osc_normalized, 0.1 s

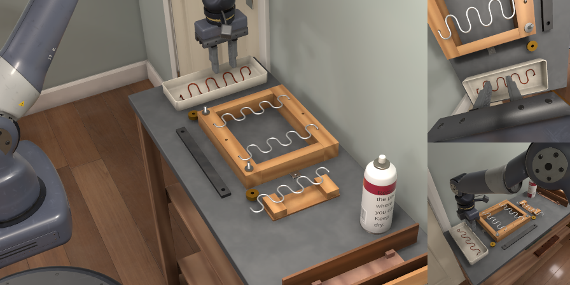R 620 145 86, 1 1 -100, -100 1 -1, 33. Camera 44 -1121 985, 30 72 -63, 90 -44 -7

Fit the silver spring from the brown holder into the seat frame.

[-0.011, -0.143, -0.001, 0.002, -0.003, 0.006, 0.39]
